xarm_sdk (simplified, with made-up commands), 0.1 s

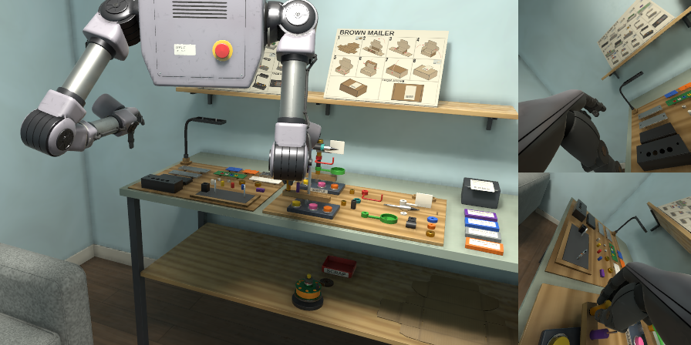R 327 -225 882, 15 -13 -98, 77 64 3, 7, tips 15 35 124, 21 57 125, 5 58 125, -12 42 56, -28 40 52. L 339 309 1030, 50 0 -86, -86 0 -50, 96, tips 15 12 123, 26 -105 124, 5 -106 125, -16 -106 122, -40 -102 103. Base. Camera -1147 -195 1377, 95 5 -30, 6 -100 2
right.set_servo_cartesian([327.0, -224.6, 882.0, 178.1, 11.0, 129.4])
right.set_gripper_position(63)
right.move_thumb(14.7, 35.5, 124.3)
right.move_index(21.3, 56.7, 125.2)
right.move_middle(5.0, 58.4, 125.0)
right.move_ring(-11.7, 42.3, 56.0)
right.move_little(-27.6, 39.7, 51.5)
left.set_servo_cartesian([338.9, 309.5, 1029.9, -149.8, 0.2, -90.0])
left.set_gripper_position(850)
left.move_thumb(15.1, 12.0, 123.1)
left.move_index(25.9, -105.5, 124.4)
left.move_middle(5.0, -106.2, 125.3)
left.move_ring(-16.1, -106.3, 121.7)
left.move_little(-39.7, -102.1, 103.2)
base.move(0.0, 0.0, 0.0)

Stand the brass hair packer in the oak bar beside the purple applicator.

right.set_servo_cartesian([327.1, -224.1, 879.0, 178.0, 11.0, 129.4])
right.set_gripper_position(0)
right.move_thumb(15.9, 47.0, 120.8)
right.move_index(20.3, 50.6, 123.4)
right.move_middle(5.0, 53.4, 122.9)
right.move_ring(-11.7, 43.3, 56.0)
right.move_little(-27.6, 40.7, 50.5)
left.set_servo_cartesian([339.1, 309.9, 1030.1, -149.8, 0.2, -90.0])
left.move_thumb(15.0, 12.0, 123.1)
left.move_little(-39.7, -102.0, 103.2)
base.move(0.0, -0.1, 0.0)
